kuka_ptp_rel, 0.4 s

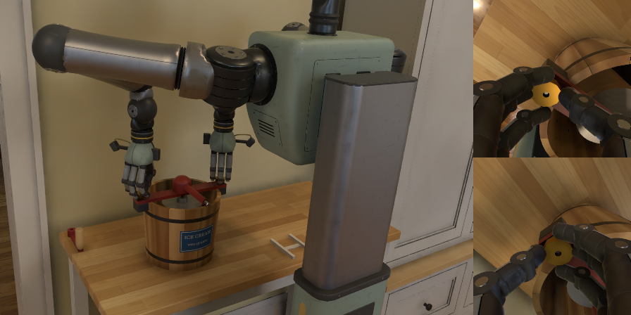R joints 96 4 -109 109 -71 0 46, 390 36 231, 0 0 -100, -85 53 0, 23, tips 0 -15 144, 23 10 144, 0 25 148, -23 9 144. L joints 105 60 -123 129 -70 -7 -80, 386 295 231, 0 1 -100, 56 -83 -1, 23, tips 0 15 143, 23 -7 144, 0 -25 148, -23 -7 143. Torso joints 853. Base. Camera -790 783 806, 78 -53 -35, -54 -84 6

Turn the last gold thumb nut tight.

R: PTP_REL {A1 0.42, A2 0.31, A3 -0.21, A4 1.09, A5 0.41, A6 0.16, A7 49.76}
R: GRIP(7.7)
R: SET_thumb({thumb_x 0.0, thumb_y -1.1, thumb_z 0.5})
R: SET_index({index_x 0.0, index_y 1.0, index_z 0.7})
R: SET_middle({middle_x 0.0, middle_y 0.1, middle_z 0.1})
R: SET_ring({ring_x 0.0, ring_y 1.1, ring_z -0.1})
L: PTP_REL {A1 1.78, A2 -0.34, A3 -2.00, A4 0.75, A5 0.77, A6 0.26, A7 -49.41}
L: GRIP(9.6)
L: SET_thumb({thumb_x 0.0, thumb_y 8.2, thumb_z 3.7})
L: SET_index({index_x 0.0, index_y -4.3, index_z 1.4})
L: SET_middle({middle_x 0.0, middle_y -4.5, middle_z 1.7})
L: SET_ring({ring_x 0.0, ring_y -4.5, ring_z 1.8})
SET_torso({t1 -1.3})
